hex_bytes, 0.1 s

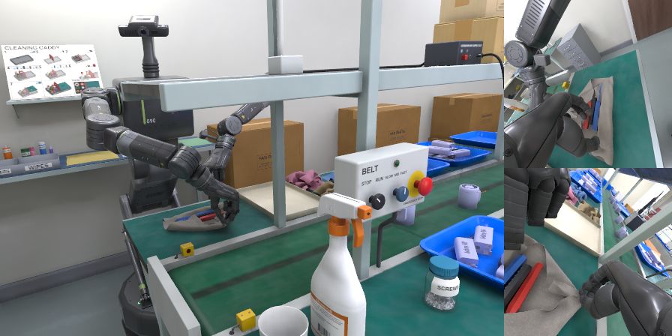R -94 424 959, 2 100 1, 95 -2 30, 0, tips 16 36 123, 23 47 124, 5 43 123, -10 43 56, -22 42 51. L -149 381 1123, -1 100 -2, 44 2 90, 41, tips 15 -19 124, 24 -75 125, 6 -75 125, -10 -40 66, -21 -39 59. Base. Camera 461, -1 27 96, 100 5 0

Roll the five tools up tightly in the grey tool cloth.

800800800800800800FFF8008008008008008008008008008008008008008008008177DC8178137FD8C1925800800800800800800800800800800800800800800800800800800
